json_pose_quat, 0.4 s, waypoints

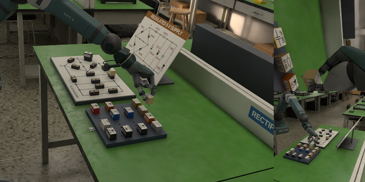R 5 -707 96, -49 -34 -80, 59 -81 -2, 8, tips 15 31 124, 15 63 125, 7 45 63. Base. Camera -1126 -666 664, 90 0 -44, 5 -99 10
{"arm": {"position": [0.005, -0.707, 0.096], "rotation": [0.087, 0.902, 0.296, -0.302], "gripper": 0.008, "thumb": [0.015, 0.031, 0.124], "index": [0.015, 0.063, 0.125], "middle": [0.007, 0.045, 0.063]}, "base": [0.000, 0.000, 0.000]}

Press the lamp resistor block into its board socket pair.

{"arm": {"position": [0.004, -0.706, 0.096], "rotation": [0.087, 0.902, 0.295, -0.303], "gripper": 0.000, "thumb": [0.020, 0.070, 0.104], "index": [0.023, 0.025, 0.104]}, "base": [-0.024, 0.000, 0.028]}
